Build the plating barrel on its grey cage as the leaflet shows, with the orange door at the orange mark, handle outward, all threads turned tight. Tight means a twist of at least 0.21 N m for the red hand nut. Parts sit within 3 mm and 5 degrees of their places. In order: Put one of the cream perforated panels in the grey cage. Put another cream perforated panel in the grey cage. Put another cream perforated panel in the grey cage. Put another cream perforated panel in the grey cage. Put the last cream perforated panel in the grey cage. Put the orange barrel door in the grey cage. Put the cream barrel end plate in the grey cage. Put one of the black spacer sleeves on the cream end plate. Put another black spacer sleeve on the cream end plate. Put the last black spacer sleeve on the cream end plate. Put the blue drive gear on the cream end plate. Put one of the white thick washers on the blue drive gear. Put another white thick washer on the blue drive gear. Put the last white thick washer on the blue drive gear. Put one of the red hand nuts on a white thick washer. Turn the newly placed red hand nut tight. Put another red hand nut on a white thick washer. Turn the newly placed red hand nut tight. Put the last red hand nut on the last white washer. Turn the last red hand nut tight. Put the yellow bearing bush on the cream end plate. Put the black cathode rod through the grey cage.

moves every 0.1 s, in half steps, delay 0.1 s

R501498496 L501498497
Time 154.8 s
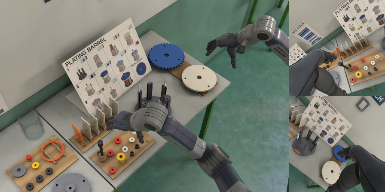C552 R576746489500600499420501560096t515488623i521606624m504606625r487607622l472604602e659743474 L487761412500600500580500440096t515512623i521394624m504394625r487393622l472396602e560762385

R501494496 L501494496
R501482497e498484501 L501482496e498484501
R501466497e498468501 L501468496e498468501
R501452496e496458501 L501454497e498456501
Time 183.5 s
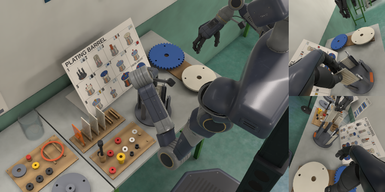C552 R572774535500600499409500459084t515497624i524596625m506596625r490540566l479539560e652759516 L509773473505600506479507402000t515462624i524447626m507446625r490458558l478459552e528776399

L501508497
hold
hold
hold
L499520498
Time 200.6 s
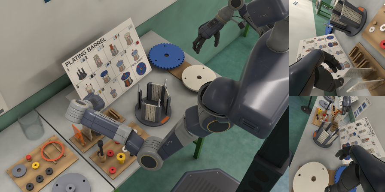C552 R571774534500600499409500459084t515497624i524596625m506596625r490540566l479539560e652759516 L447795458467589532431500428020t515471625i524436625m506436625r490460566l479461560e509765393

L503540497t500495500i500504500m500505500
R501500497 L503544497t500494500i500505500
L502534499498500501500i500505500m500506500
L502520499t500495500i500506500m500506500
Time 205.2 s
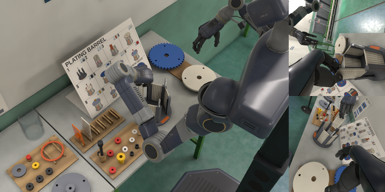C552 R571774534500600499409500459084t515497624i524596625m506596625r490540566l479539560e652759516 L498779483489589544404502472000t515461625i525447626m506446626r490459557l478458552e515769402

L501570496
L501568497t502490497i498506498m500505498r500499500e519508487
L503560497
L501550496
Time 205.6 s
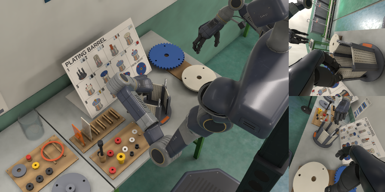C552 R572774534500600499409500459084t515497624i524596625m506596625r490540566l479539560e652759516 L498793483489589545404502472000t515461625i524447626m506446626r490459557l478458552e520772399

L501536497
L501522497
L501510497
hold
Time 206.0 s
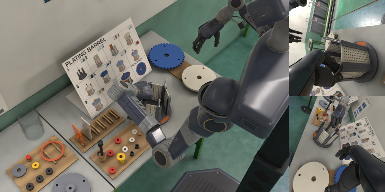C552 R571774534500600499409500459084t515497624i524596625m506596625r490540566l479539560e652759516 L498803483489589545404502472000t515461625i524447626m507446626r490458557l478458552e523774398

hold
Lt501495498i499503499m500503499
Lt501500500i501500500m500501500
Lt500501500i500498500m500498500
Lt500502500i500497500m500497500
Lt500503500i500495500m500496500
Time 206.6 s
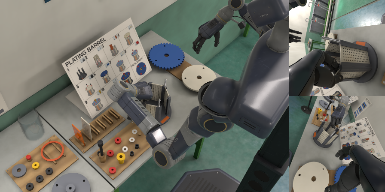C552 R572774534500600499409500459084t515497624i524596625m506596625r490540566l479539560e652759516 L498804483488589545404502472003t515463625i524446626m507445626r490458557l478458552e523774398

Lt500507500i500492500m500493500r500500502l500500502
Lt500505499m500494499r500500503l500502504
Li499496499r500501504l500501503
Lt500500499r500500504l501502504
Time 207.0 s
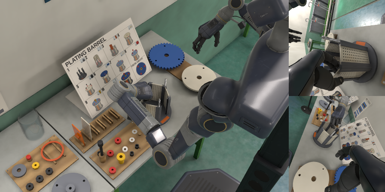C552 R571774534500600499409500459084t515497624i524596625m506596625r490540566l479539560e652759516 L498804483488589545404502472015t515468625i524439626m507439626r490458559l478459554e523774398

Lr500500502
L501486497r500500502l501501503
L501466497i500501500r500500502
L491450492500496500500t500502500i500498500m499498500l500500502
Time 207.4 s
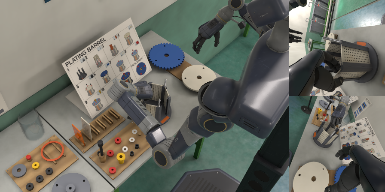C552 R571774534500600499409500459084t515497624i524596625m506596625r490540566l479539560e652759516 L498803483488589545404502472016t515468624i523438625m507438625r490458563l479461558e523774398

L473444484500490500500r500500502
L450456470500484500500t500502500r500501501
L427482457500480500500
L413500449500478500500r500501501
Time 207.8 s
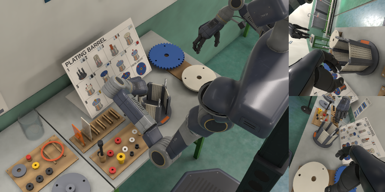C552 R572774535500600499409500459084t515497624i524596625m506596625r490540566l479539560e652759516 L490792478484589543407502463020t515470624i523436625m506436625r490459565l478461560e520772398

L409504448498478501500
L409504448499478503500
L409504448499478503500
L411504449500476500500
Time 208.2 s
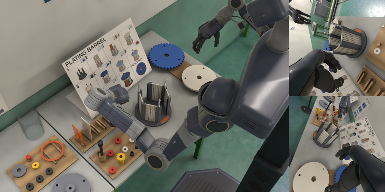C552 R571774534500600499409500459084t515497624i524596625m506596625r490540566l479539560e652759516 L470793467477589540414501448020t515470624i523436625m506436625r490460566l478461560e516770395

L411504449500476500500
L413504449498478501500
L417504452499480503500
L430502460499484503500
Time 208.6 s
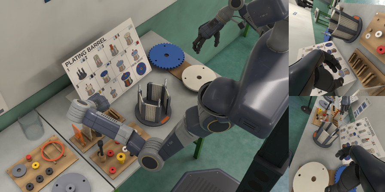C552 R571774534500600499409500459084t515497624i524596625m506596625r490540566l479539560e652759516 L450794456471589535425501434020t515470624i523436625m506436625r490460566l478461560e509766393

L451500472498488501500
L473500484500492500500e484488491
L491500492
hold
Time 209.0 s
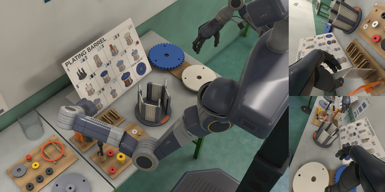C552 R571774534500600499409500459084t515497624i524596625m506596625r490540566l479539560e652759516 L440795451468589532430501429020t515470624i523436625m506436625r490460566l478461560e504762391

hold
hold
L502520499
L502540499499500503500t500496500i500503500m500504500
L502544499i500504500m500505500
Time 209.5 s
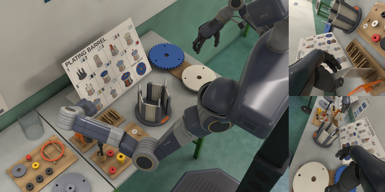C552 R571774534500600499409500459084t515497624i524596625m506596625r490540566l479539560e652759516 L440795451468589532430500429020t515470624i523436625m506436625r490460566l478461560e504762391

L502536499t500496500m500505500
L501518497t500496500i500504500m500505500
L501504497t500496500i500504500m500505500
Lt500496500i500504500m500505500
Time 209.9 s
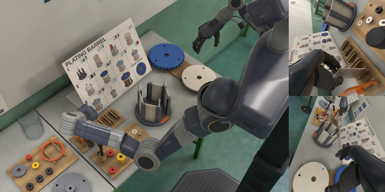C552 R571774534500600499409500459084t515497624i524596625m506596625r490540566l479539560e652759516 L440804451467589531430499429012t515466624i523439625m506441626r490460566l478461560e506763391

Lt500496500i500504500m500506500
Lt500496500i500504500
Lt500501500i500504500m500501499
Li500505500
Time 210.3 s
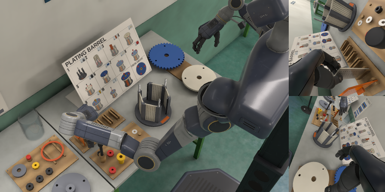C552 R571774534500600499409500459084t515497624i524596625m506596625r490540566l479539560e652759516 L440804451467589531430499429002t515463625i524445625m506447626r490460566l478461560e506763391

Lt500495498i500501499m500504498l501500499
Lt501489497i499501499m500506498r500500497l501500497
hold
Lr500500497
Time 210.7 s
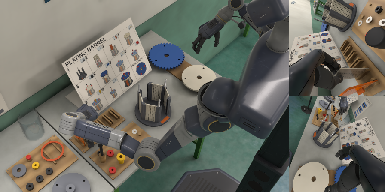C552 R571774534500600499409500459084t515497624i524596625m506596625r490540566l479539560e652759516 L440804451467589531430499429001t515463624i524447625m506448625r490460566l479461559e506763391

Lt500492498i500502499r500500497l501500497
L504482499500498500500
L504464501r500500497
L516452509500492500500r500500497l500499498
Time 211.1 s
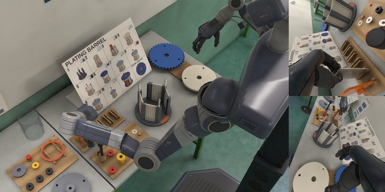C552 R571774534500600499409500459084t515497624i524596625m506596625r490540566l479539560e652759516 L440804451467589531430499429000t515462625i523446625m506447626r490460562l479461556e506763391

L530450522502484499500
L547450533501474497500
L558450542501468497500r500499499l500499499
L564450546502466499500
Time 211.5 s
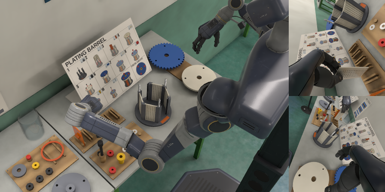C552 R571774534500600499409500459084t515497624i524596625m506596625r490540566l479539560e652759516 L446793455464589528439500421000t515462625i524446625m506448626r490460559l479460553e511767391

L564450548502464499500
L563450549504464499500r500499499
L562448547504466499500
L561448545502466499500
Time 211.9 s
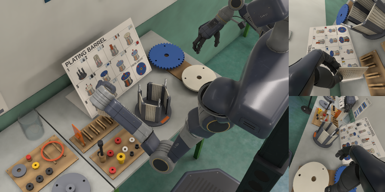C552 R572774534500600499409500459084t515497624i524596625m506596625r490540566l479539560e652759516 L459782466458589518462502407000t515462625i524446625m506448626r490459558l479459553e521773394

L561450545502464499500
L562450547504464499500
L562450547504466499500
L562448547502466499500
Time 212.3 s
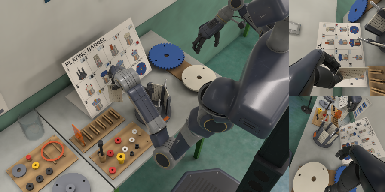C552 R571774534500600499409500459084t515497624i524596625m506596625r490540566l479539560e652759516 L472771476455589508488503401000t515462625i524446625m506448626r490458558l479459552e524774399

L562450547502464499500
L559450546503464501500
L559450546503464501500
L559452544502464499500m499506497r499499499
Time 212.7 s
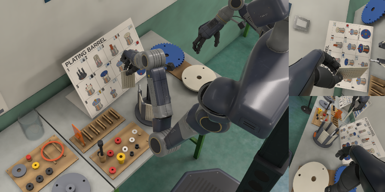C552 R571774534500600499409500459084t515497624i524596625m506596625r490540566l479539560e652759516 L484761485454589499511505401000t515462625i524446625m506448626r490458558l479459552e519770410

L556460542502464499500
L551478538503466501500
L542496530503466501500
L530522522503464501500
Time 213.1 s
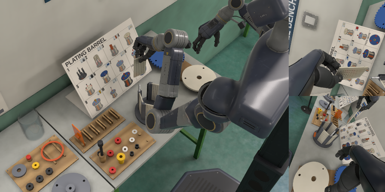C552 R572774535500600499409500459084t515497624i524596625m506596625r490540566l479539560e652759516 L496752495456589488537506407000t515462625i524446625m506448626r490458557l479459552e517762426

L521544514503464501500
L511564507503468501500e519510500
L503574501503470501500
L499564498503476501500
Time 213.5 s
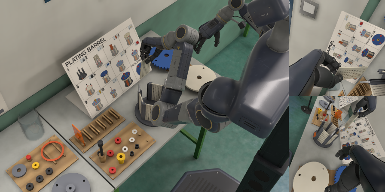C552 R572774535500600499409500459084t515497624i524596625m506596625r490540566l479539560e652759516 L503761499460589477563508422000t515462625i524446625m506448626r490458557l478459552e521763431

L501544497501484502500
L501522497
L501506497500498500500
hold
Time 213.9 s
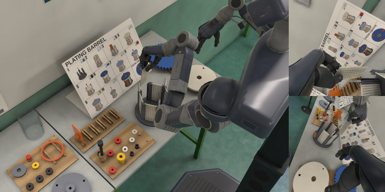C552 R572774535500600499409500459084t515497624i524596625m506596625r490540566l479539560e652759516 L503771500462588472572509431000t515462625i524446625m506448626r490458557l478459552e524765429

hold
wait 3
L499498496
hold
hold
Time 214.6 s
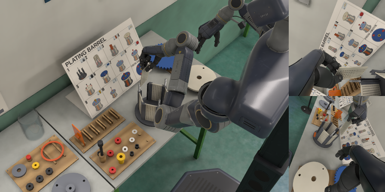C552 R572774535500600499409500459084t515497624i524596625m506596625r490540566l479539560e652759516 L503771499463588472572509432000t515462625i524446625m506448626r490458557l478459552e524765429

hold
L501498496497504497500
L500498494494510496500
L497498492494514494500
L497500492491516492500
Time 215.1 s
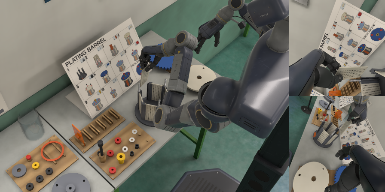C552 R572774535500600499409500459084t515497624i524596625m506596625r490540566l479539560e652759516 L502771499463589472570506429000t515462625i524446625m506448626r490458557l478459552e524765429

L498500494492514494500
L498498494494510496500
hold
hold
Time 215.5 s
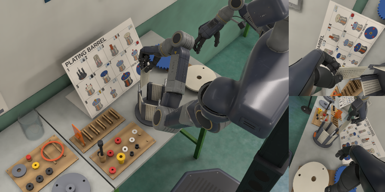C552 R572774534500600499409500459084t515497624i524596625m506596625r490540566l479539560e652759516 L502771498464588470563500423000t515462625i524446625m506448626r490458557l478459552e522765428

hold
L501506497
L501514497498500501500
L501514497
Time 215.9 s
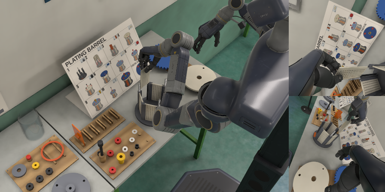C552 R572774535500600499409500459084t515497624i524596625m506596625r490540566l479539560e652759516 L502772498464588470562499422000t515462625i524446625m506448626r490458557l478459552e522765428

L501510497
L501508497
L501506497
L501504497
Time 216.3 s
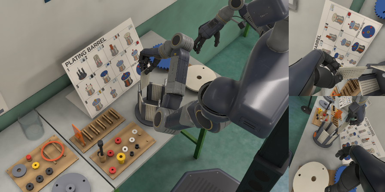C552 R572774535500600499409500459084t515497624i524596625m506596625r490540566l479539560e652759516 L502775498464588469562498422000t515462625i524446625m506448626r490458557l478459552e523766427

hold
hold
hold
L501518496
L499542496
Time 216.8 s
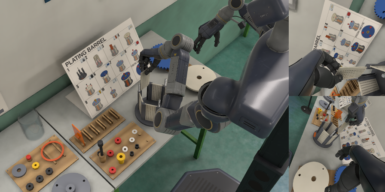C552 R572774535500600499409500459084t515497624i524596625m506596625r490540566l479539560e652759516 L502775498464588469562498422000t515462625i524446625m506448626r490458557l478459552e523766427

L499558496
L499566496
L499570496502500499500
L499568496
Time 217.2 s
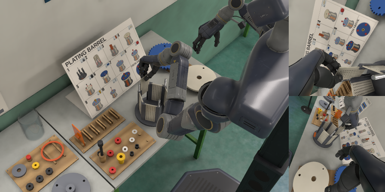C552 R572774535500600499409500459084t515497624i524596625m506596625r490540566l479539560e652759516 L502787498464588469562498422000t515462625i524446625m506448626r490458557l478459552e526770422

L501562496
L501552497501502497500
L501536497
L501520497
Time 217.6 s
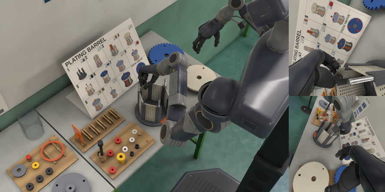C552 R572774535500600499409500459084t515497624i524596625m506596625r490540566l479539560e652759516 L502801498465589470562498422000t515462625i524445625m506448626r490458557l478459552e529773417

L501508496
L501502496
hold
hold
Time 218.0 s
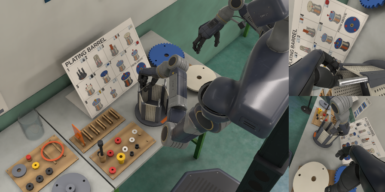C552 R572774535500600499409500459084t515497624i524596625m506596625r490540566l479539560e652759516 L502804498465589470562498421000t515462625i524445625m506448626r490458557l478459552e530773416

Lt500497499i500501500m500503499
Lt499500500i500501500m500501500
Lt500502500i500499500m500499500
Lt500503500i500497500m500497500
Lt500504500i500496500m500496500
Lt500505500i500494500m500491500r500500502l500500502
Li500496500m500493500l500500503
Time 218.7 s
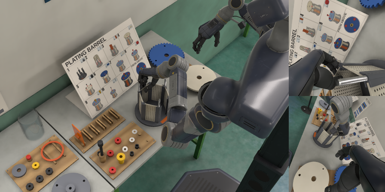C552 R572774535500600499409500459084t515497624i524596625m506596625r490540566l479539560e652759516 L502804498465589470562498421008t515466625i524442625m506444626r490458557l478459552e530773416

Lm500495499r500502506l500501503
Ll500500503
Lr500500503l500500502
L499488498r500500502
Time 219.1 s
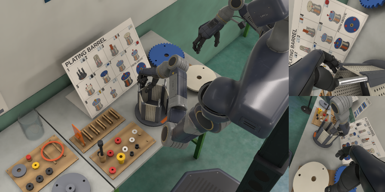C552 R572774535500600499409500459084t515497624i524596625m506596625r490540566l479539560e652759516 L502804498465589470562498421015t515468625i524439625m506438625r490460563l478460556e530773416

L501466497r500500502l500500501
L501438497501508502500t500502500i500497500m500498500
L501414497501522502500r500500502l501500501e478490505
L495408491500530500500
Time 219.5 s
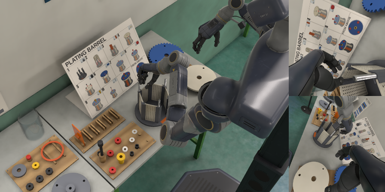C552 R572774535500600499409500459084t515497624i524596625m506596625r490540566l479539560e652759516 L502797498464589471560498420016t515469625i524438625m506437625r490459565l478459557e529772417

L485418482500534500500
L468444468500536500500l500501501
L451476455499538498500
L437500443500538500500
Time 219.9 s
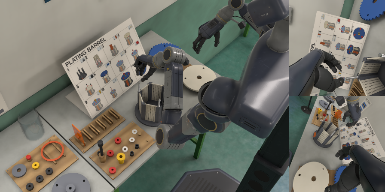C552 R572774535500600499409500459084t515497624i524596625m506596625r490540566l479539560e652759516 L497779494457589483535498406020t515470625i524436625m506436625r490459566l478460558e525772414

L429512437502538499500
L425516434502536499500l501501501
L425518434501536502500
L424520437501538502500
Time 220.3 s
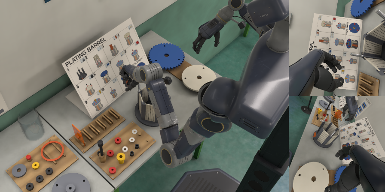C552 R572774534500600499409500459084t515497624i524596625m506596625r490540566l479539560e652759516 L483782483455589494511499401020t515470625i524436625m506436625r490459566l478461559e530776400

L424520437500538500500
L424518435500538500500
L424518435500538500500
L424518435500538500500
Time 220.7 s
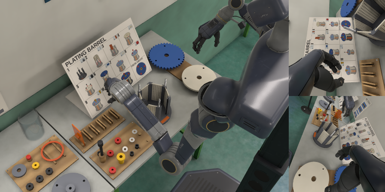C552 R571774534500600499409500459084t515497624i524596625m506596625r490540566l479539560e652759516 L464786468455589509479499402020t515470625i524436625m506436625r490459566l479461560e529776394

L426518436500538500500
L426518436500538500500e433466476
L424518437500538500500
L424516437500536500500
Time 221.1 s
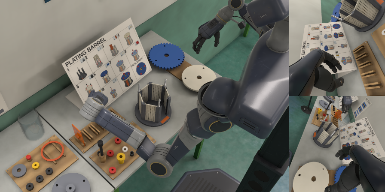C552 R571774534500600499409500459084t515497624i524596625m506596625r490540566l479539560e652759516 L448791455460589521452499412020t515470625i524436625m506436625r490459566l479461560e517771389

L428516442500534500500
L441514450500530500500
L459510465500522500500
L479504480500512500500
